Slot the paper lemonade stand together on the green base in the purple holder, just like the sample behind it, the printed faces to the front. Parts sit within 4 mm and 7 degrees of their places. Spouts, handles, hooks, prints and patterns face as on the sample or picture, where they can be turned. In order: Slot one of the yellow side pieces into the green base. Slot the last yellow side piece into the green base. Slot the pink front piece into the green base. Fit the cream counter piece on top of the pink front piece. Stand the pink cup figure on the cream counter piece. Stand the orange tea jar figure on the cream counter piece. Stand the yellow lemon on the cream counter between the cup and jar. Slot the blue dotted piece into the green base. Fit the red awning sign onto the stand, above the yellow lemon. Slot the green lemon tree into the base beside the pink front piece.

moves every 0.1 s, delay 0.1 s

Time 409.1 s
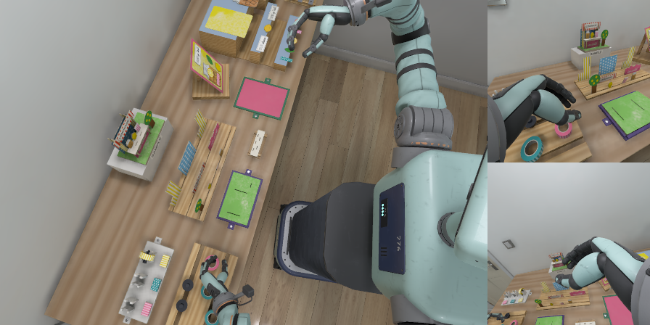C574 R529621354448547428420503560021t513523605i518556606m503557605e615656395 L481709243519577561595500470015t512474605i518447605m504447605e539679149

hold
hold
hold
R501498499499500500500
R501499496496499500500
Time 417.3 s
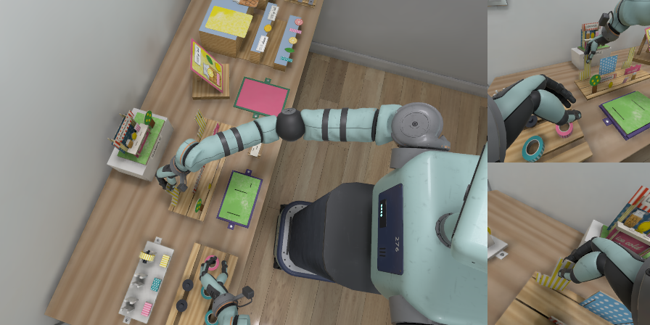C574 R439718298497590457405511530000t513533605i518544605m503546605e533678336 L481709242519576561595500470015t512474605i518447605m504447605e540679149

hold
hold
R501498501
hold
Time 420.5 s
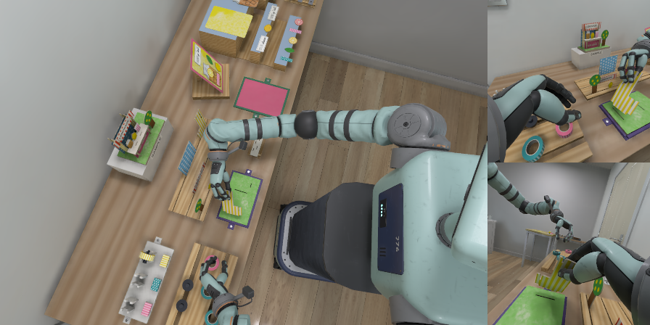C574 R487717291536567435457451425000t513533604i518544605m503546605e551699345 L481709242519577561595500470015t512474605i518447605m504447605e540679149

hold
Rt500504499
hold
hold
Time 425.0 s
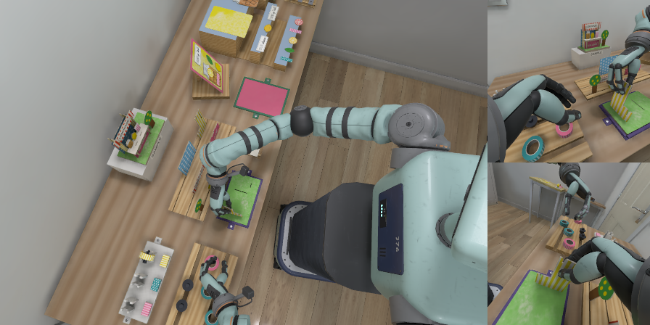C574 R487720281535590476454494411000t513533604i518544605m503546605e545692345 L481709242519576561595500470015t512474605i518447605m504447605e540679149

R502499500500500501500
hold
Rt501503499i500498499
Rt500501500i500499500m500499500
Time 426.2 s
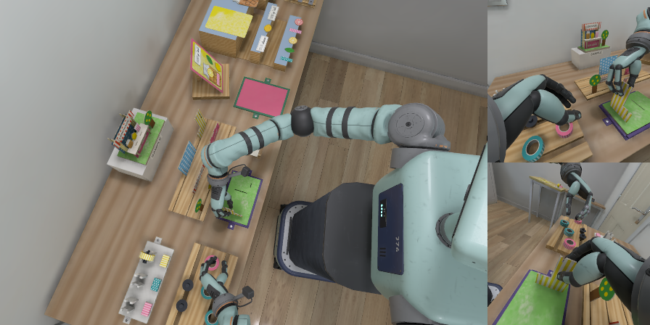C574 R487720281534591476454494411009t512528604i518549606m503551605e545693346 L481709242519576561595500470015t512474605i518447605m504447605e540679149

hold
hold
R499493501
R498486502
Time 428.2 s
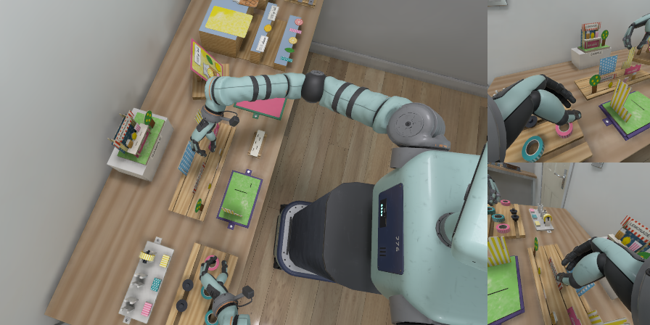C574 R471703324519589460408502460015t512526604i518553606m503553605e554681369 L481709242519577561595500470015t512474605i518447605m504447605e540679149

R494499534501517498500
R495499535501517498500
R495500536501517498500
R494501537501517498500
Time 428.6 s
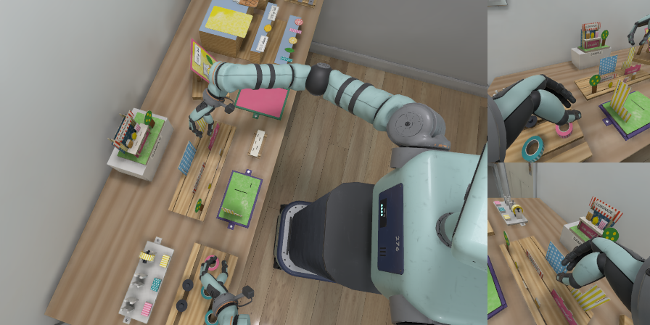C574 R467703341510589456401506489015t512526604i518553606m503553605e557679374 L481709242519577561595500470015t512474605i518447605m504447605e540679149

R494502538501517498500
R493503540501517498500
R493506539501516498500
R494509536501514499500
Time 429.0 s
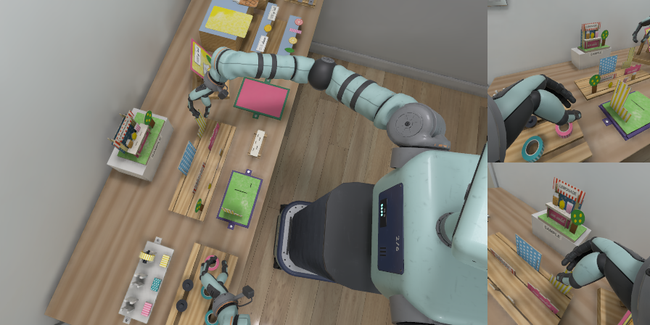C574 R464705359502589455402510515015t512526604i518553606m503553605e559677376 L481709243519577561595500470015t512474605i518447605m504447605e540679149

R496508526502509499500
R498506515501505499500
R500502506
R501499501501501501500
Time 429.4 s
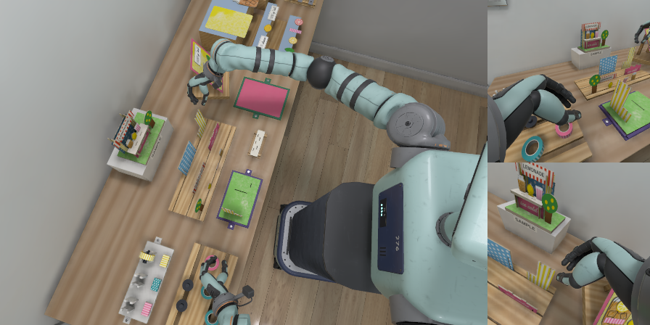C574 R461709371497590456405512529015t512526604i518553606m503553605e558676376 L481709243519577561595500470015t512474605i518447605m504447605e540679149

hold
hold
hold
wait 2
R501498498
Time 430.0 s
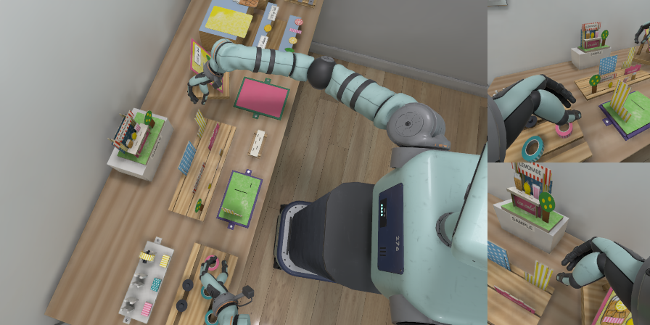C574 R461709371496590457405511530015t512526604i518553606m503553605e558676376 L481709243519577561595500470015t512474605i518447605m504447605e540679149

hold
R501498499
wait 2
R500502497
R499506493500500499500
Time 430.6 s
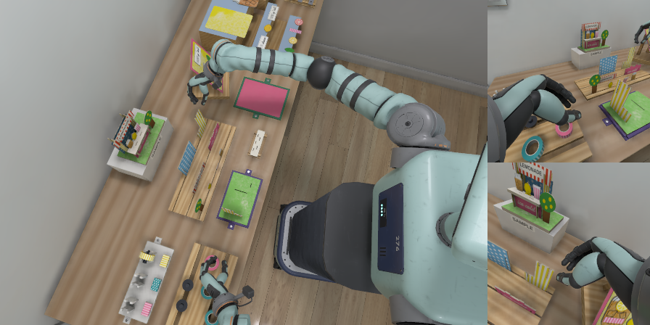C574 R461709371496590457405511530015t512526604i518553606m503553605e558676376 L481709243519577561595500470015t512474605i518447605m504447605e540679149

R499511489
R499515486
R499517485
R499517485
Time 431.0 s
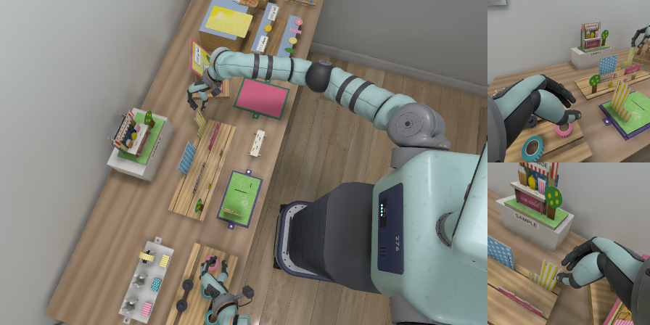C574 R460714367497590457405512530015t512526604i518553606m503553605e557678374 L481709243519577561595500470015t512474605i518447605m504447605e540679149

R499513489
R500507492
R501503496
hold
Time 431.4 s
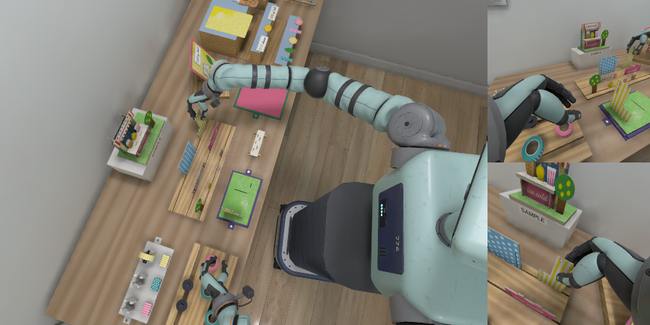C574 R459721362497590457405512530015t512526604i518553606m503553605e557682372 L481709243519577561595500470015t512474605i518447605m504447605e540679149

R501498500
Rt500503500i500496500m500497500
Rt500505500i500494500m500495500
Ri500494500
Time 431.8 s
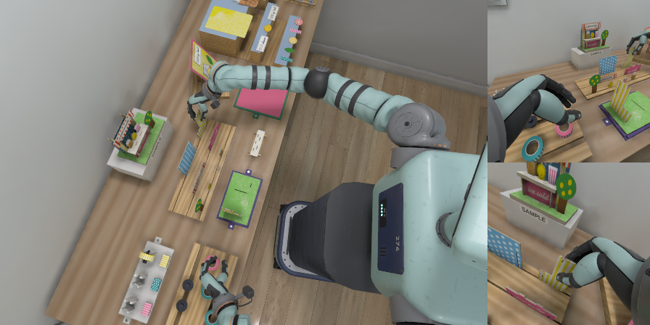C574 R459721362497590457405512530012t512527604i518551606m503552605e557682372 L481709243519577561595500470015t512474605i518447605m504447605e540679149

Rt500505500i500493499m500495500
Rt500504500i500493499m500495500
Rt500504500m500495500
R501497500t500501500i500499500m500499500
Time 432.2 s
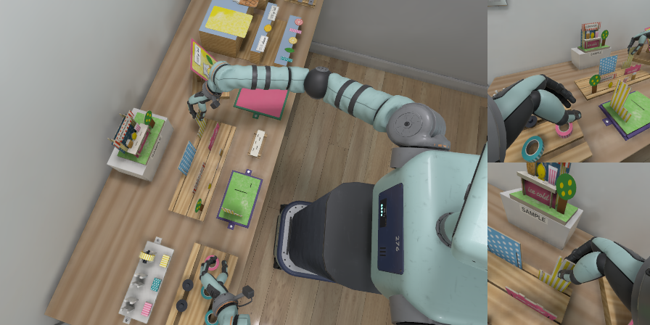C574 R459721362497590457405512530001t512532605i518544605m503545605e557682372 L481709243519577561595500470015t512474605i518447605m504447605e540679149

R501493500t501504498i500498499m500500499
R500488500
R500485500t501506498i499496499m500498499
R500485500t500505499
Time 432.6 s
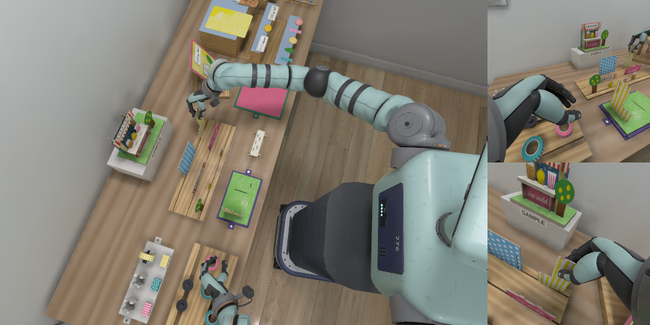C574 R459718362497590457405511530000t513533604i518544605m503545605e557681372 L481709243519577561595500470015t512474605i518447605m504447605e540679149

R500491499
R501496499
hold
hold
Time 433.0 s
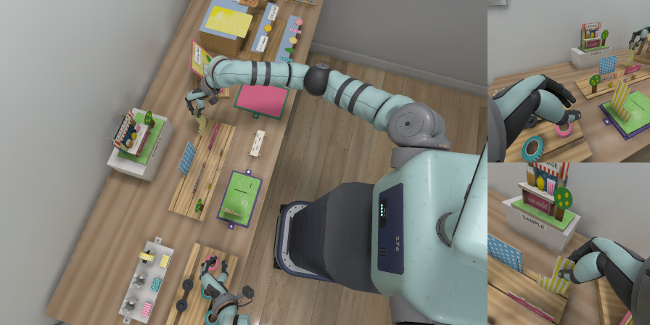C574 R459715362497590457405512530000t512533604i517543606m503545605e556679373 L481709243519577561595500470015t512474605i518447605m504447605e540679149

R502495496499498501500
R503491491498495502500
R504487485497491504500
R506484479495488505500
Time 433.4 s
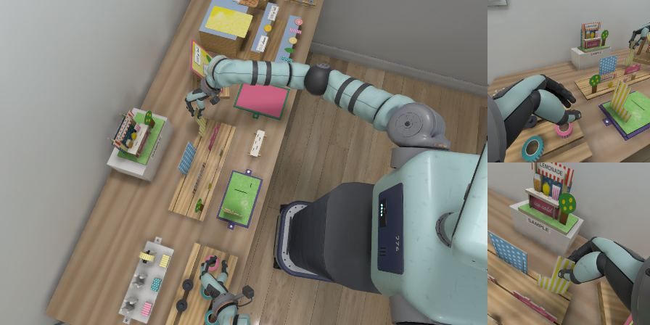C574 R459714360497589455404511527000t512533604i517543606m503545605e557679373 L481709243519577561595500470015t512474605i518447605m504447605e540679149

R509484477493486505500
R511485477493484506500
R512488478493483507500
R513491479493484506500
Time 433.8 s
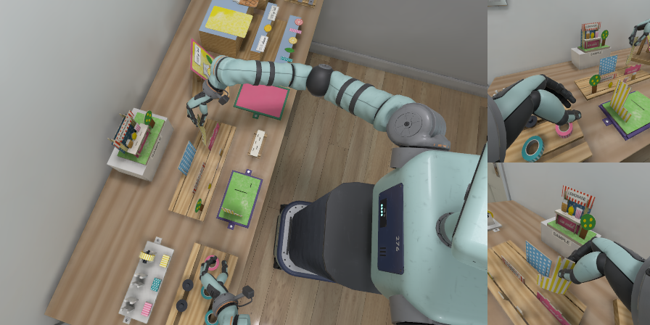C574 R462707350500585448400504505000t512533604i517543606m503545605e558681373 L481709243519577561595500470015t512474605i518447605m504447605e540679149

R514493481493484506500
R515495481493484506500
R515496482493484506500
R515497482493483506500
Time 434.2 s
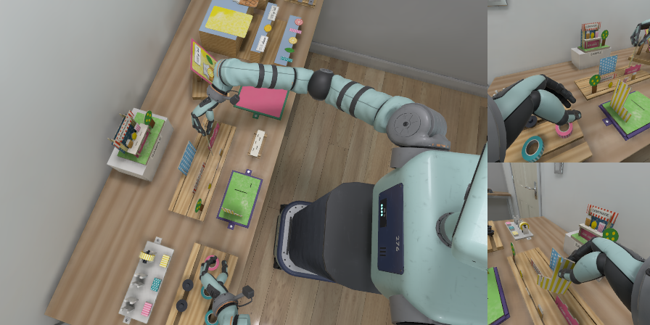C574 R468704341506580440402493481000t512533604i517543606m503545605e560685372 L481709243519577561595500470015t512474605i518447605m504447605e540679149

R515499482493483506500
R514501482493484506500
R515502483493484506500
R516503483493484506500
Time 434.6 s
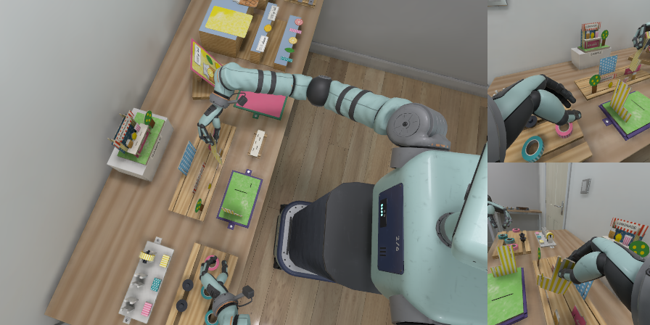C574 R475705332516574434413480456000t512533604i517543606m503545605e560689369 L481709243519577561595500470015t512474605i518447605m504447605e540679149

R515504483493484506500
R515505482493484506500
R516506482493484506500
R516508482494484506500
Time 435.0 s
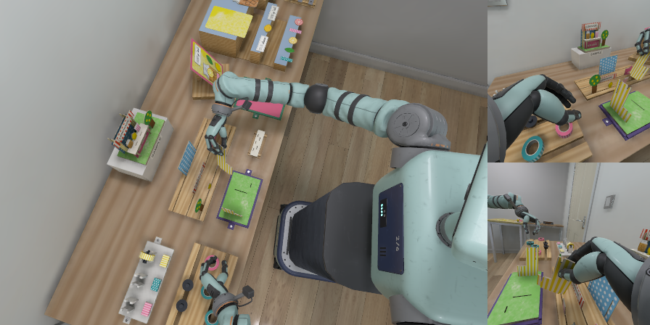C574 R482707324525568432428466439000t512533604i517543606m503545605e559693365 L481709243519577561595500470015t512474605i518447605m504447605e540679149

R516510481494484506500
R516512481493484506500
R516515481494484506500
R514516482495486505500
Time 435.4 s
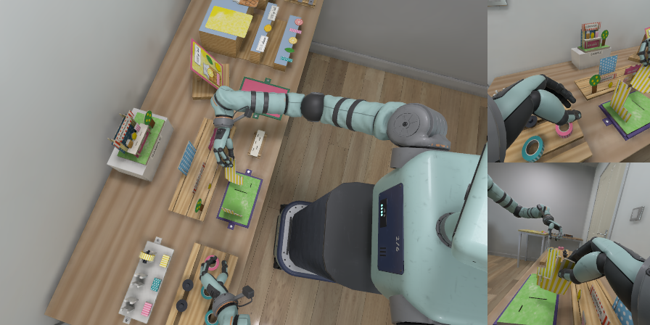C574 R489712316536564432448453428000t512533604i517543606m503545605e556696359 L481709242519577561595500470015t512474605i518447605m504447605e540679149

R510513488496490504500
R506509493498494503500
R504505497499497501500
Rm500499500
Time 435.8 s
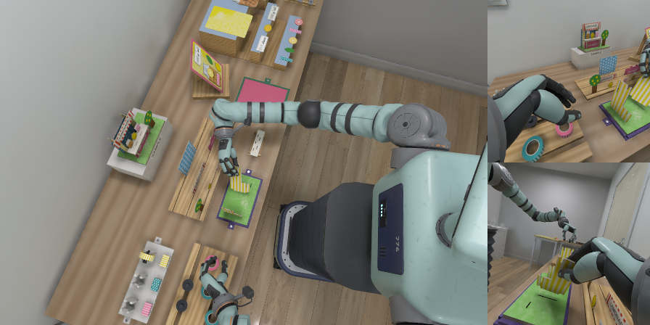C574 R493718311541563434461447425000t512533604i517543606m503545605e554697354 L481709242519577561595500470015t512474605i518447605m504447605e540679149

hold
hold
hold
hold
R501498501
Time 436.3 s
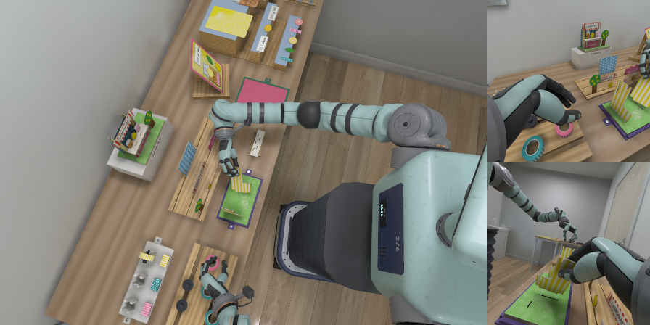C574 R493718311542563434461447425000t512533604i517543606m503545605e554697353 L481709242519577561595500470015t512474605i518447605m504447605e540679149

hold
hold
R501499500
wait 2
R502500500500501501500
R502502501500502501500
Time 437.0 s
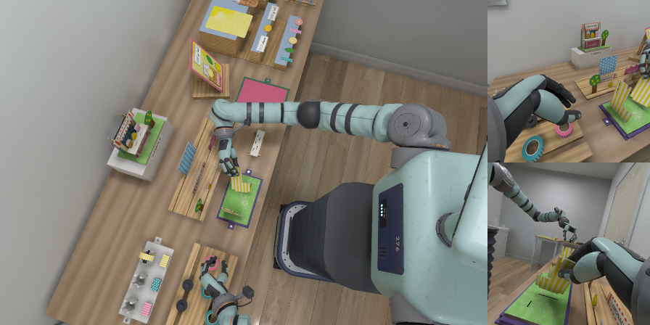C574 R493719311542563434461447425000t512533604i517543606m503545605e553697353 L481709242519577561595500470015t512474605i518447605m504447605e540679149

R502503501499503501500
R502503501499503501500
R502503502
R502502503
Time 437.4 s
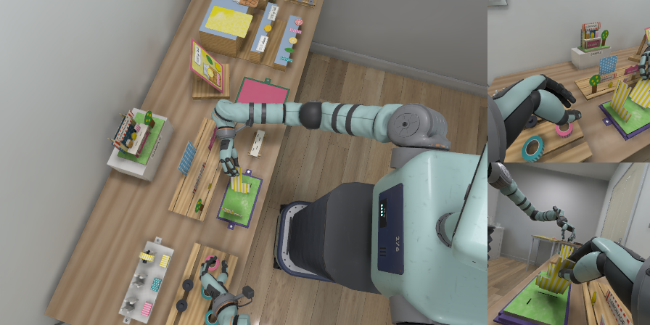C574 R493720312538563432459446427000t512533604i517543606m503545605e556699354 L481709242519577561595500470015t512474605i518447605m504447605e540679149

R502501504
R502500504501500500500
R501497498507500498500
R499494491513500496500
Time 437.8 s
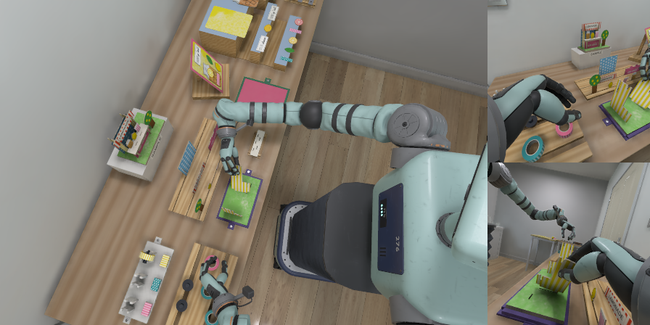C574 R493722313538563432459446427000t512533604i517543606m503545606e556699354 L481709242519577561595500470015t512474605i518447605m504447605e540679149

R497493488515500496500
R497493487515500496500
R496494486515500495500
R496496487515500495500
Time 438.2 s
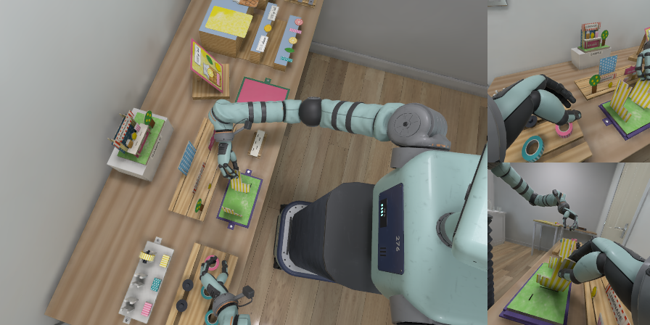C574 R492720309542574447456465417000t512533604i517543606m503545605e554696355 L481709242519577561595500470015t512474605i518447605m504447605e540679149

R497497487514500496500
R497497488513501497500
R499498490510501498500
R501499492507500500500t499504499
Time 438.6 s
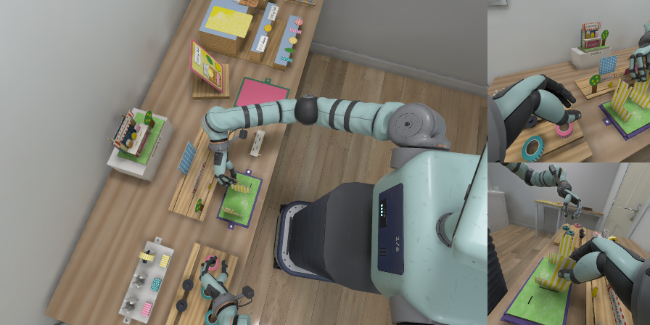C574 R490719304547580464454487412000t512533604i517544606m503545605e550692355 L481709242519577561595500470015t512474605i518447605m504447605e540679149

R502500495504500502500
R503500498502500503500
R504500500502500504500
R505499500501500505500e506507500
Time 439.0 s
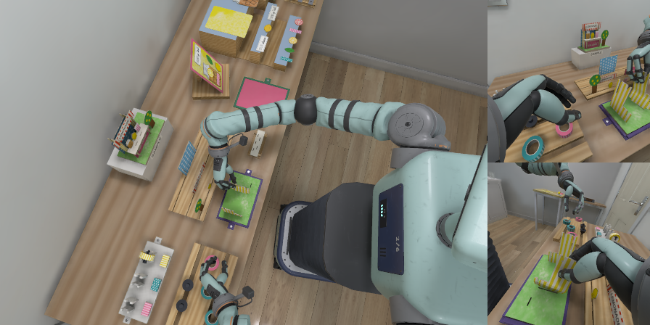C574 R491719302546584470454494411000t512533605i517544606m503545605e549691355 L481709242519576561595500470015t512474605i518447605m504447605e540679149

R506499499501500505500
R506499499501500505500
hold
R502500500
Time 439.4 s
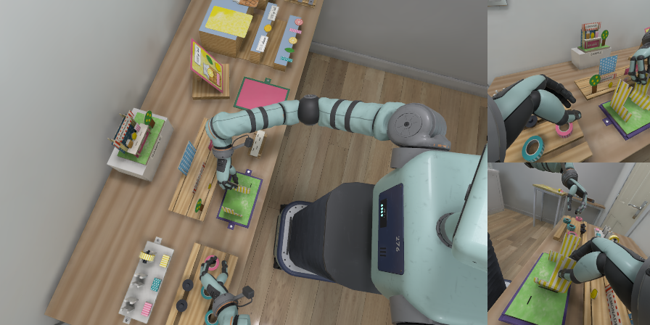C574 R492719301540588472455492411000t512533605i517544606m503545605e552694356 L481709242519577561595500470015t512474605i518447605m504447605e540679149

hold
hold
hold
R501496501
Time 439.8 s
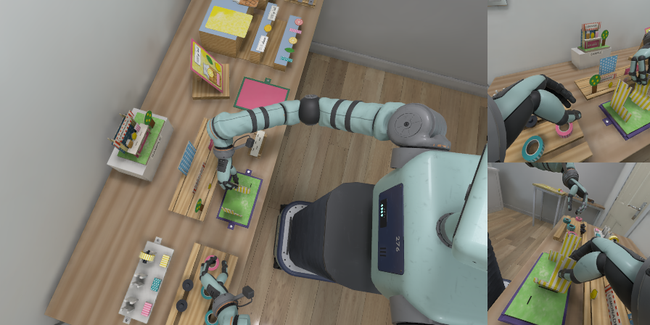C574 R492719301539588472455492411000t512533605i517544606m503545605e553694356 L481709242519577561595500470015t512474605i518447605m504447605e540679149

R501493502498499500500
R502495505494499501500
R502498508490499501500
R502500510488499501500
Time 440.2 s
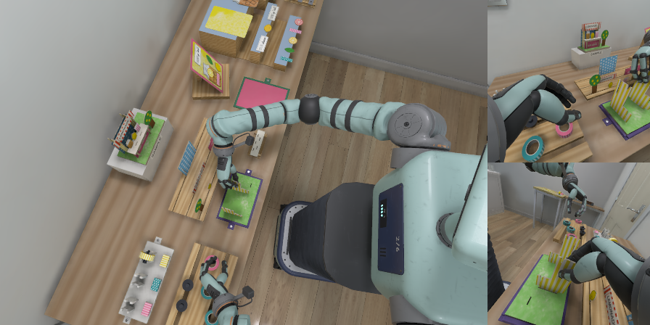C574 R492718302539587469455489411000t512532605i517543606m503545605e553694356 L481709242519576561595500470015t512474605i518447605m504447605e540679149

R502500510487500501500
R502500510486500501500
R502500511486499501500
R502500511486499501500
